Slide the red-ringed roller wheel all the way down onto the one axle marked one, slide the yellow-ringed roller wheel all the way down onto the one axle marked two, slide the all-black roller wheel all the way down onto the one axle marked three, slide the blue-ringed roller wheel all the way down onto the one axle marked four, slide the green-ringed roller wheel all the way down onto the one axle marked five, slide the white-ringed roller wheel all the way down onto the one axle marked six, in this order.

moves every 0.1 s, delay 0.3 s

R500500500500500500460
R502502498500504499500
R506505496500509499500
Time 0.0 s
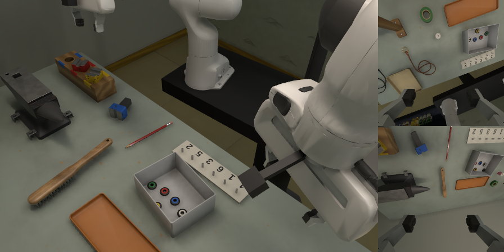C544 R438598435498595470569480431080e512540546 L536602319483598505456488589080e647544380

R511509493499515498500
R514511491498521497500
R517514489497526496500
R520516487497530495500
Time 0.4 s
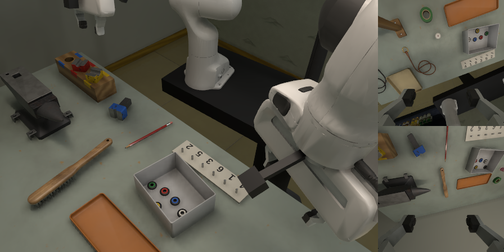C544 R440600434496595470562479424077e513540545 L536602319483598505456487589080e647544380

R522518486496532495500
R522519485495532495500
R522519486494532495500
R521518486493533494500
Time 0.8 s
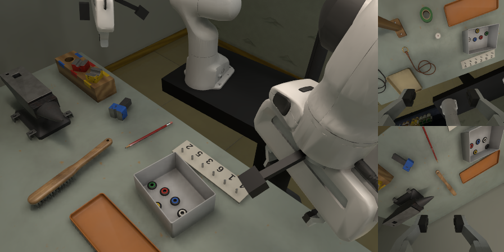C544 R448606429490595469523472407040e517540544 L536602319483598505456487589080e647544380

R521519486493533494500
R521519485493532494500
R522519485492531494500
R521519486491532494500
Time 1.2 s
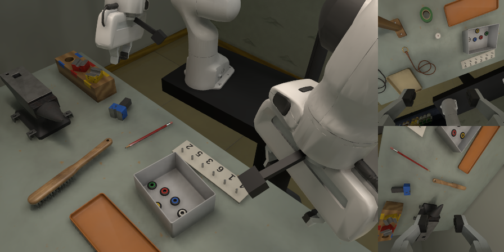C544 R458614422482593467471463412040e521540540 L536602319483598505456487589080e647544380

R521519486490532494500
R521520485490531494500e513501481
R521519485489531494500
R521520485488531494500
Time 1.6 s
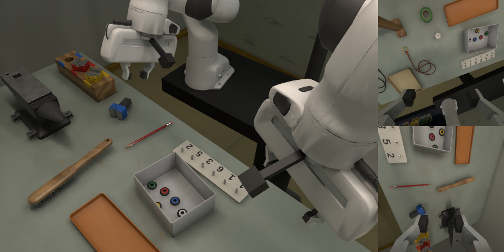C544 R467623416474591467429459443040e526540534 L536602319483598505456488589080e647544380

R520521486487530493500
R520520486487530493500
R519520485486530493500
R519520485486529493500
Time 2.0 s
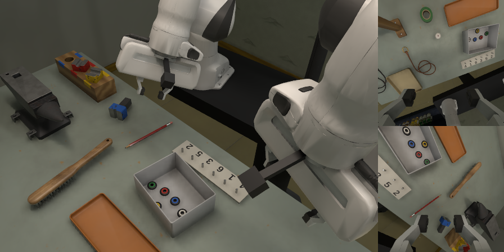C544 R476632409466588466408461491040e531540525 L536602319483598505456488589080e647544380

R518521485485529493500e528514476
R517521485484529494500
R514521487486525494500
R509518490488520495500
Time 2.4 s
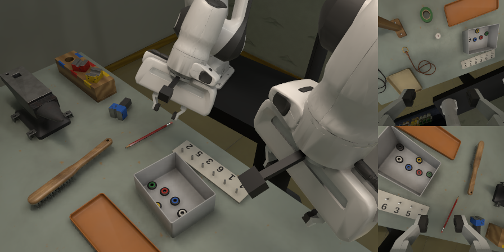C544 R484640404460585465411473536040e538543515 L536602319483598505456488589080e647544380

R505513492490515496500
R503509495493510497500
R499506497496506498500
R499503498498503499500
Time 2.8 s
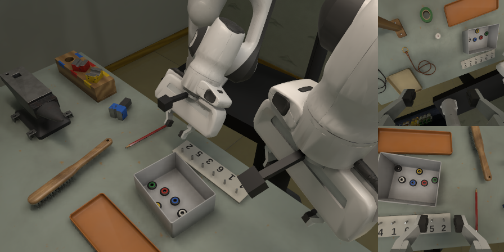C544 R490650397453581464433494574040e551552505 L536602319483598505456488589080e647544380

R499501499499501500500
hold
hold
R500502499
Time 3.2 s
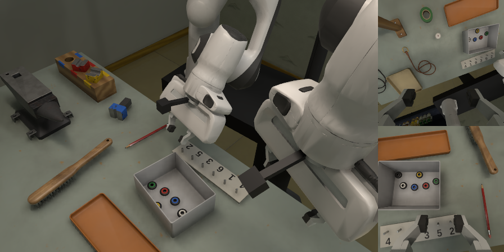C544 R490653396452580464440500580040e554555501 L536602319483598505456488589080e647544380

R496509496
R491517492
R488524490
R488527490
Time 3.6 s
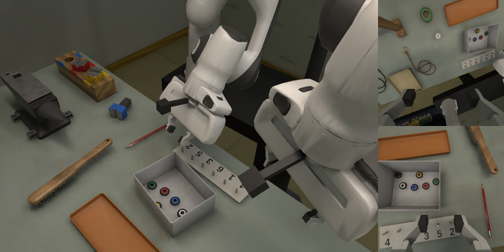C544 R490653396452580464440500580040e554555501 L536602319483598505456488589080e647544380

R490525492
R492521495
R496514497
R497509498
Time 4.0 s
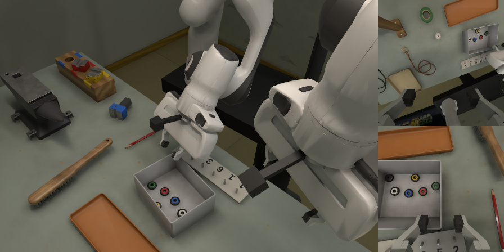C544 R485664392452580464440500580040e552559490 L536602319483598505456488589080e647544380

hold
hold
hold
R500500500500500500460
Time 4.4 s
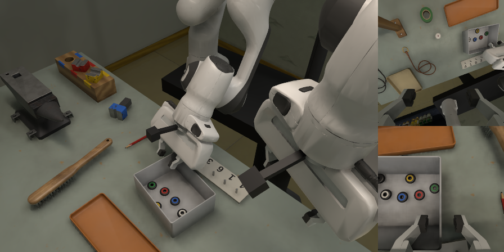C544 R484670390452580464440500580040e550562483 L536602319483598505456488589080e647544380

hold
R500501500
hold
hold
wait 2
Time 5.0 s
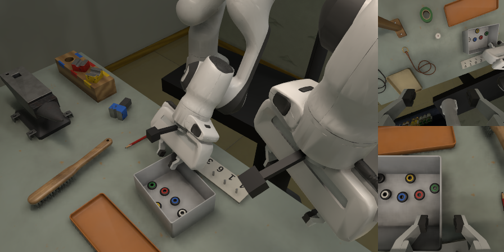C544 R484670390452580464440500580040e550563483 L536602319483598505456488589080e647544380

hold
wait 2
R500493500
R500486500
R502479499501502497500
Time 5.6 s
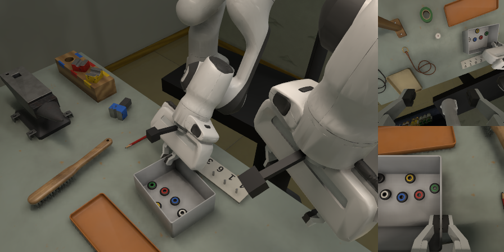C544 R483670390452580464440500580003e550563483 L536602319483598505456487589080e647544380

R504477499503505495500
R506478500505509491500
R509482499506513488500
R511485498507517486500
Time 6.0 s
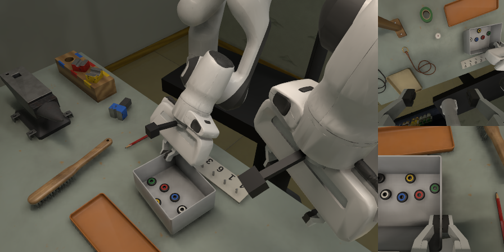C544 R484665390453581465441500580003e549559486 L536602319483598505456487589080e647544380

R514487497506519485500
R516489496504522486500
R517490495503525486500
R520491493501526486500e494500495
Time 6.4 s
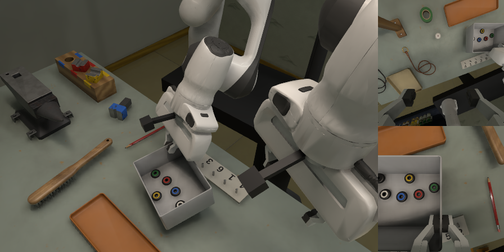C544 R487657390462591483457500590003e544554492 L536602319483598505456487589080e647544380

R519492492500527486500e493500494
R518492490498528484500e492500494
R517491488496528482500e489498496
R515491488493528479500e483493500
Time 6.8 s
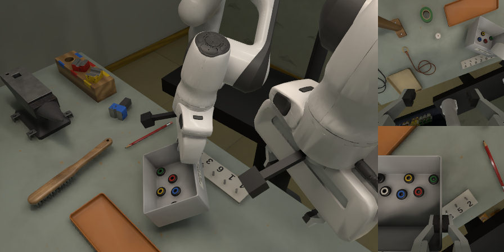C544 R495653388479598499494500600003e542553490 L536602319483598505456488589080e647544380

R513492488489528476500
R510493489485527475500
R508496490482525476500
R507499491480523478500
